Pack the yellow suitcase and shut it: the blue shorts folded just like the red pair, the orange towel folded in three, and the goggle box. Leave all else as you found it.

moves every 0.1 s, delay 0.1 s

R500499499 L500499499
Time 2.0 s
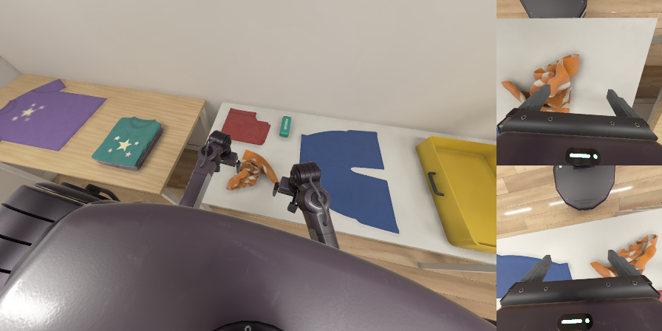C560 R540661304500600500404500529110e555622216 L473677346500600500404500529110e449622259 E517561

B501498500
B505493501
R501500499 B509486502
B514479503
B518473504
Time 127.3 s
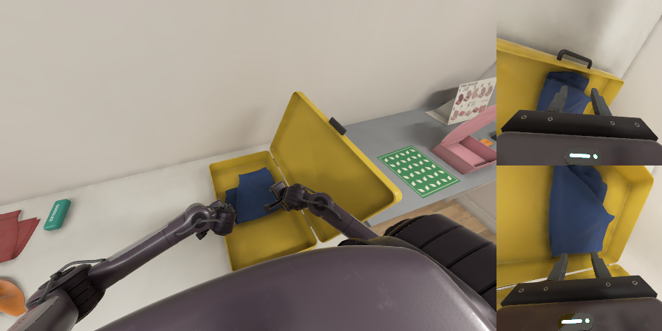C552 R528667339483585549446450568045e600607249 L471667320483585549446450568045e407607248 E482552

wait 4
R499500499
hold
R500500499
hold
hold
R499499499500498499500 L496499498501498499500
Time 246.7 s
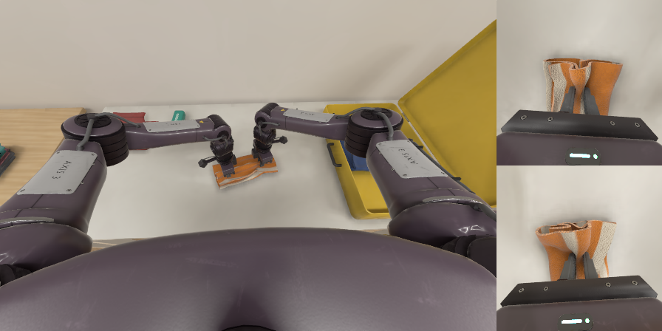C560 R514671352500600500533500406014e567569311 L475672338500600500466500594015e421567303 E497560

R502503498500500500493 L499503497499501500492
R502503498500500500493 L499503497499500500500
R502502498499500499494
hold
hold
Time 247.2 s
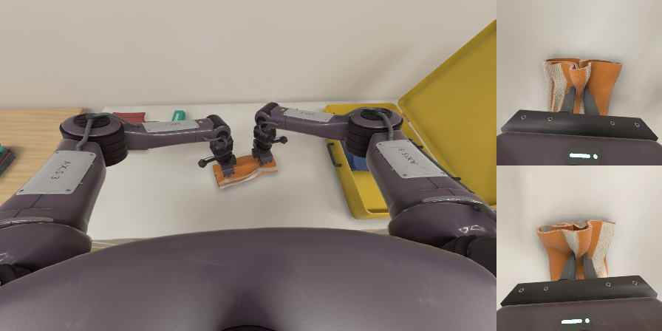C560 R514671352500600500534499406013e567569312 L475672338500600499467501594015e421567303 E497560

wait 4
R502501498 L500501497
R502496498e498496500 L500497497e503496500
R502489498e497489500 L499490497e503489500
R501482499e497482500 L499482497e502483500
R500476498e498479500 L499476498e501480500
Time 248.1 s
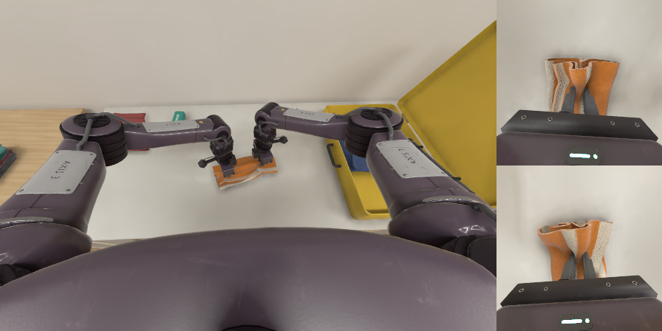C560 R515671351500600499534499406012e567568311 L475672337500600499467501594014e421566303 E497560

R500474498e499478500 L499474499e501478501
R501477499e498480500 L500477499e502480501
R501481500e497482500 L500482499e503482501
R501483500e497483500 L500484499e503484500
R500482499e497483500 L500482499e502483500
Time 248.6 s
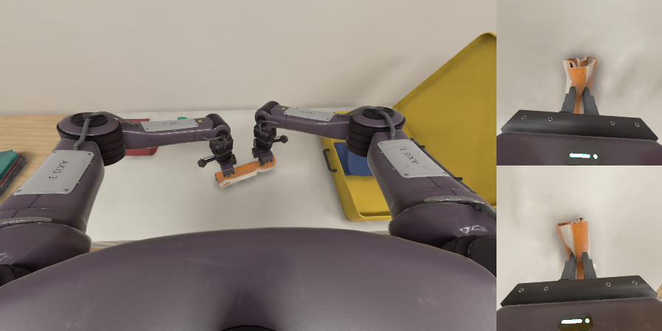C560 R515670351500600499534499406012e568568311 L475671338500600499467501594014e420565303 E497560

R500481498e497483500 L499481498e502483500
R501480498e497482500 L499481498e502482500
R501481499e497481500 L500481498e503481501
R501482499e497482500 L500482499e503482501
R500482499e497483500 L500483499e503484500
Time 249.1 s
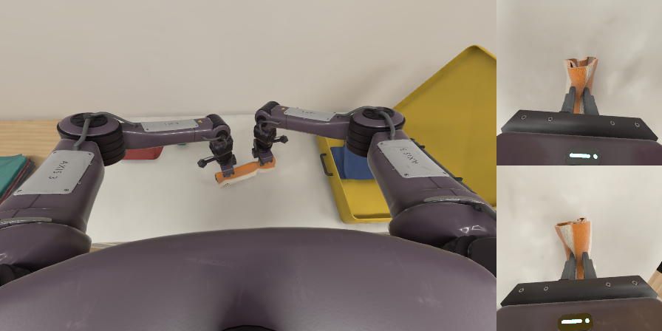C560 R515670351501600499534499406012e568568311 L475671337500600499467501594014e420565303 E497560

R500481499e497483500 L499482499e503483500
R500481499e497482500 L499480498e502482500
R501483499e496483500 L500483498e503483500
R501489499e495486500 L500489498e505487500
R500495498 Le504494500
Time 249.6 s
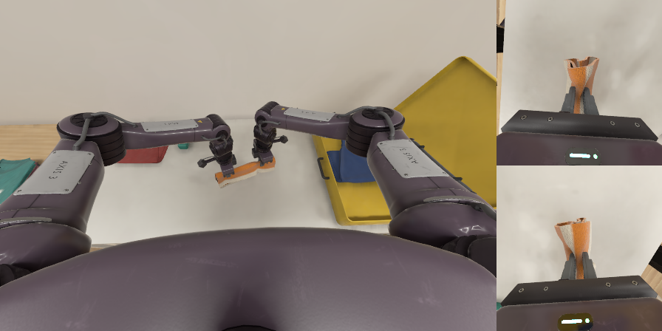C560 R515671351501600499533499406012e567569311 L475672337500600499467501594014e421566303 E497560

hold
R501499499
hold
hold
hold
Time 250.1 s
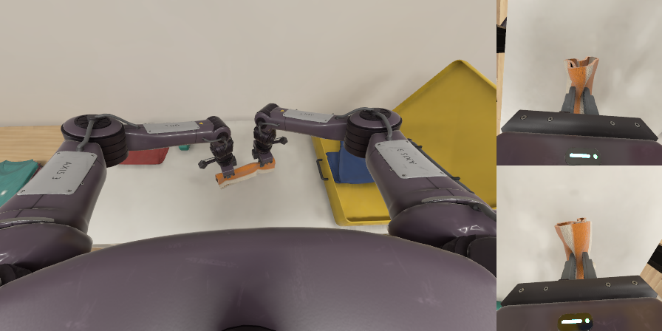C560 R515672351501600499534499406012e567569311 L475673337500600499467501594014e421567303 E497560

hold
L499499499
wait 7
R500495499 L500495499
R500491499 L500491499
R501488499501500501500 L499488499
